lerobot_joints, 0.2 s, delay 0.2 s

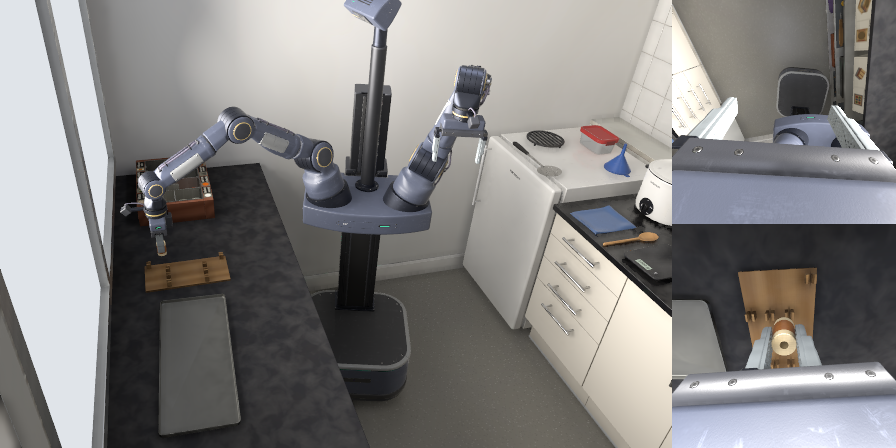R joints 44 44 -20 58 3 63 13, 382 -672 124, 0 0 -100, -94 -34 0, 26. L joints -19 15 3 60 -21 111 15, 428 208 517, 0 0 -100, 0 -100 0, 110. Torso joints 563. Base. Camera 1884 -136 1248, -83 1 -56, -2 100 5
{"right_j1.pos": 43.9, "right_j2.pos": 43.5, "right_j3.pos": -19.6, "right_j4.pos": 58.0, "right_j5.pos": 2.9, "right_j6.pos": 63.0, "right_j7.pos": 12.9, "right_grip.pos": 24, "left_j1.pos": -18.6, "left_j2.pos": 15.3, "left_j3.pos": 3.0, "left_j4.pos": 60.3, "left_j5.pos": -20.8, "left_j6.pos": 110.8, "left_j7.pos": 15.2, "left_grip.pos": 100, "t1.pos": 562.6, "forward.pos": 0.0, "left.pos": 0.0, "turn_left.pos": 0.0}

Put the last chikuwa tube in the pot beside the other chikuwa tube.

{"right_j1.pos": 55.7, "right_j2.pos": 36.5, "right_j3.pos": -19.0, "right_j4.pos": 63.8, "right_j5.pos": 5.1, "right_j6.pos": 62.1, "right_j7.pos": -0.3, "right_grip.pos": 23, "left_j1.pos": -18.6, "left_j2.pos": 15.3, "left_j3.pos": 3.0, "left_j4.pos": 60.3, "left_j5.pos": -20.8, "left_j6.pos": 110.8, "left_j7.pos": 15.2, "left_grip.pos": 100, "t1.pos": 562.6, "forward.pos": 0.1, "left.pos": 0.1, "turn_left.pos": 0.0}
